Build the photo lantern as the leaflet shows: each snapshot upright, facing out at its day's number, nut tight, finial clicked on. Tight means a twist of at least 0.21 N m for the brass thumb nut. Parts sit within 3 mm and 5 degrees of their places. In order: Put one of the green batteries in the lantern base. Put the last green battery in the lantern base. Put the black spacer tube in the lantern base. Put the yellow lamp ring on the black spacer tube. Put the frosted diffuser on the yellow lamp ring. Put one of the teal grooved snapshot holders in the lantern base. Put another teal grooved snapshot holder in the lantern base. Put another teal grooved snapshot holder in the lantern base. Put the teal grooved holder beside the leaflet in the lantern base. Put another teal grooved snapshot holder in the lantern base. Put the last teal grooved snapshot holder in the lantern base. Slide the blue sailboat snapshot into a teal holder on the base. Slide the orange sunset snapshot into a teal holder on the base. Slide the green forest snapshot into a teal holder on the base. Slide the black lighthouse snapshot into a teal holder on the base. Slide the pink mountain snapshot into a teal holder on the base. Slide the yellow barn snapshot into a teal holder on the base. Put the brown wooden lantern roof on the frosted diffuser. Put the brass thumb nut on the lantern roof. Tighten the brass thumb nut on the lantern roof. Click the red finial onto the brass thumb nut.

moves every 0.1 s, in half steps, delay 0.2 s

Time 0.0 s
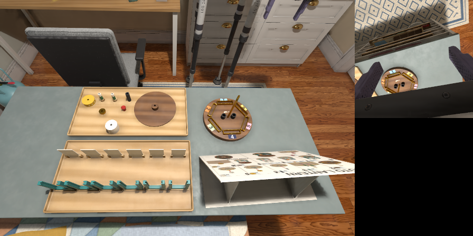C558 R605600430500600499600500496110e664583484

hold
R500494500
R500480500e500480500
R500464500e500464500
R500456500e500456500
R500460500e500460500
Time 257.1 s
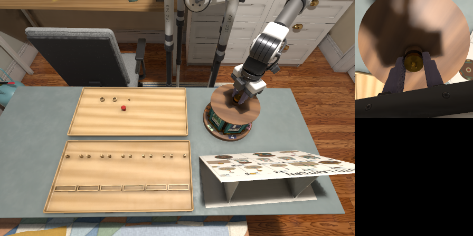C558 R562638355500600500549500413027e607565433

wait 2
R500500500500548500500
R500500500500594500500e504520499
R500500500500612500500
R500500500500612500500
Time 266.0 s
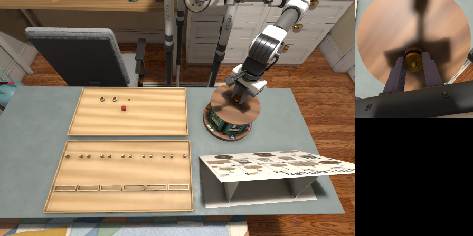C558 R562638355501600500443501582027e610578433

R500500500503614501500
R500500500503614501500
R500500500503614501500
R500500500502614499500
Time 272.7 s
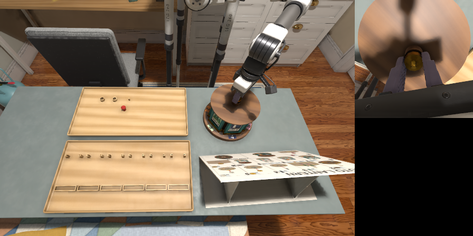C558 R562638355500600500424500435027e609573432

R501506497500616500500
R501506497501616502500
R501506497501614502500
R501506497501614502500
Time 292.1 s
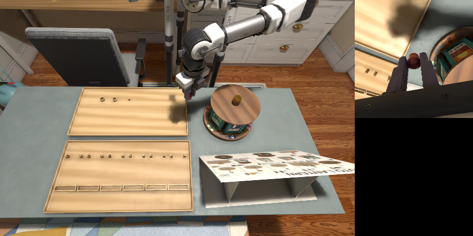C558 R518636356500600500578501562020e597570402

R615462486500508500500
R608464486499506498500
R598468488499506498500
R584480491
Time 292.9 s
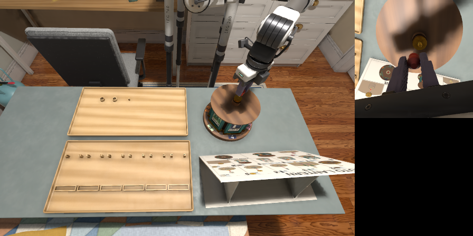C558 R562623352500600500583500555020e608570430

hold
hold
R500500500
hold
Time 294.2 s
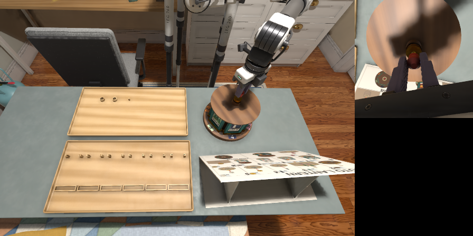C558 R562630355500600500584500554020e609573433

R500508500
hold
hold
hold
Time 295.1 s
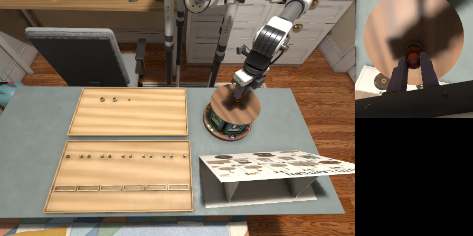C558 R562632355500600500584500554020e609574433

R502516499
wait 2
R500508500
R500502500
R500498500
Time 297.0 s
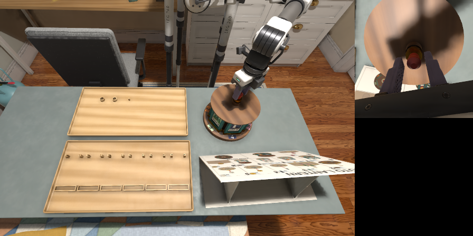C558 R562632355500600500584500554034e609574433

R500476500
R501468502
R500458500500500500508
R500442500
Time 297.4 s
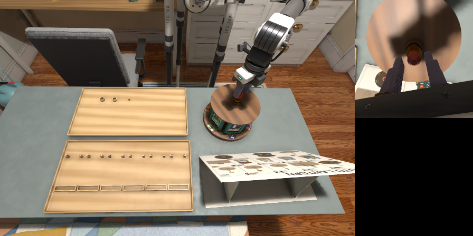C558 R562629355500600500584500554034e609573433

R500428500500500500524
R500420500
R500420500500500500527
R500428500
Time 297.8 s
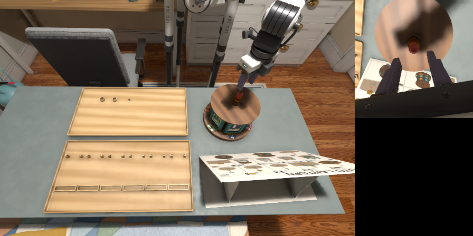C558 R562616355500600499584500554050e608567434

R500444500
R500472500
hold
hold
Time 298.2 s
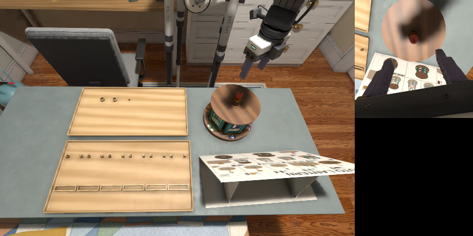C558 R562602356500600499584500554070e606560434

hold
hold
hold
hold
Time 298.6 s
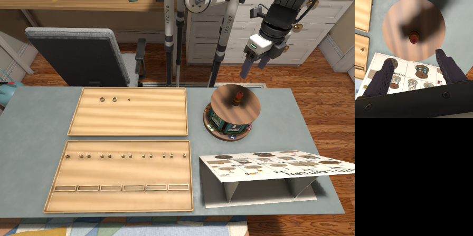C558 R562602356500600499584500554070e606560434

hold
hold
hold
hold
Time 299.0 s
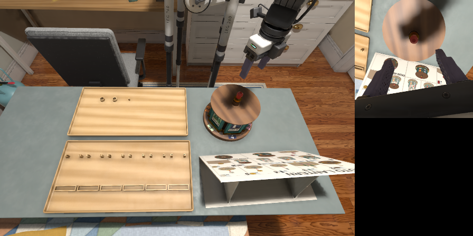C558 R562602356500600500584500554070e606560434

done
